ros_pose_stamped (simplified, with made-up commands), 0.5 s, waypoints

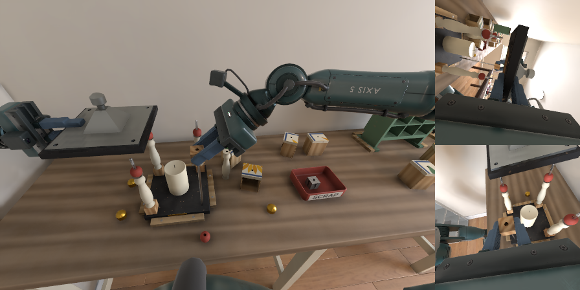R 393 -3 211, 0 75 -66, 100 0 1, 28. L 463 246 249, -1 -100 -1, 0 -1 100, 16. Base. Head -7 39. Camera 115 -10 457, 77 -9 -63, -12 -99 0
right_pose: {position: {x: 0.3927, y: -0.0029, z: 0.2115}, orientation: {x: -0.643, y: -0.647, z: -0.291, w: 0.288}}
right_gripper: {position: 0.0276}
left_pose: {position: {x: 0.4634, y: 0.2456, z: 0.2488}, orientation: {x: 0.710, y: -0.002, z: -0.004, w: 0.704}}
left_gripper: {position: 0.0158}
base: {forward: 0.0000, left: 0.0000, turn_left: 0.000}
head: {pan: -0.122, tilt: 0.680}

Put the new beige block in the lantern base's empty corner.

right_pose: {position: {x: 0.3934, y: -0.0028, z: 0.0874}, orientation: {x: -0.643, y: -0.647, z: -0.291, w: 0.288}}
right_gripper: {position: 0.0215}
left_pose: {position: {x: 0.4634, y: 0.2454, z: 0.2497}, orientation: {x: 0.708, y: -0.002, z: -0.004, w: 0.707}}
left_gripper: {position: 0.0116}
base: {forward: -0.0001, left: -0.0001, turn_left: 0.000}
head: {pan: -0.120, tilt: 0.680}
